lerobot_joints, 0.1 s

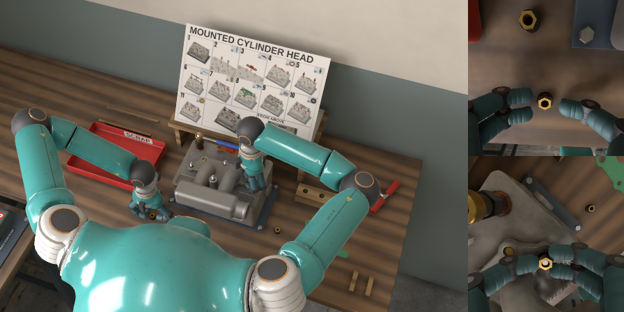R joints 85 46 -65 106 84 -93 -143, 429 -83 145, 0 0 -100, -76 -65 0, 9, tips 0 -16 130, 12 11 131, -12 11 131. L joints 89 62 -105 127 -111 60 -6, 327 187 6, 0 1 -100, -9 -100 -1, 26, tips 0 22 129, 12 -21 131, -12 -21 130. Torso joints 471. Base. Camera -434 -298 1531, 55 17 -82, 26 -96 -2
{"right_j1.pos": 84.6, "right_j2.pos": 45.7, "right_j3.pos": -65.2, "right_j4.pos": 106.4, "right_j5.pos": 84.4, "right_j6.pos": -93.3, "right_j7.pos": -143.1, "right_grip.pos": 7, "right_thumb_x.pos": 0.0, "right_thumb_y.pos": -15.6, "right_thumb_z.pos": 129.8, "right_index_x.pos": 11.5, "right_index_y.pos": 10.9, "right_index_z.pos": 130.9, "right_middle_x.pos": -11.5, "right_middle_y.pos": 10.8, "right_middle_z.pos": 130.7, "left_j1.pos": 88.7, "left_j2.pos": 61.6, "left_j3.pos": -105.1, "left_j4.pos": 126.5, "left_j5.pos": -111.3, "left_j6.pos": 60.3, "left_j7.pos": -6.3, "left_grip.pos": 21, "left_thumb_x.pos": 0.0, "left_thumb_y.pos": 22.2, "left_thumb_z.pos": 129.2, "left_index_x.pos": 11.5, "left_index_y.pos": -21.5, "left_index_z.pos": 130.8, "left_middle_x.pos": -11.5, "left_middle_y.pos": -21.3, "left_middle_z.pos": 130.3, "t1.pos": 470.7, "forward.pos": 0.0, "left.pos": 0.0, "turn_left.pos": 0.0}

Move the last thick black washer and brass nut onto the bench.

{"right_j1.pos": 85.8, "right_j2.pos": 47.0, "right_j3.pos": -63.6, "right_j4.pos": 108.0, "right_j5.pos": 86.2, "right_j6.pos": -94.9, "right_j7.pos": -138.2, "right_grip.pos": 0, "right_thumb_x.pos": 0.0, "right_thumb_y.pos": -8.6, "right_thumb_z.pos": 125.9, "right_index_x.pos": 11.5, "right_index_y.pos": 5.3, "right_index_z.pos": 128.1, "right_middle_x.pos": -11.5, "right_middle_y.pos": 5.5, "right_middle_z.pos": 128.0, "left_j1.pos": 93.2, "left_j2.pos": 64.9, "left_j3.pos": -103.2, "left_j4.pos": 130.3, "left_j5.pos": -105.7, "left_j6.pos": 62.8, "left_j7.pos": -7.6, "left_grip.pos": 22, "left_thumb_x.pos": 0.0, "left_thumb_y.pos": 23.3, "left_thumb_z.pos": 129.7, "left_index_x.pos": 11.5, "left_index_y.pos": -21.8, "left_index_z.pos": 131.0, "left_middle_x.pos": -11.5, "left_middle_y.pos": -21.8, "left_middle_z.pos": 131.1, "t1.pos": 471.4, "forward.pos": -0.1, "left.pos": 0.1, "turn_left.pos": 0.0}
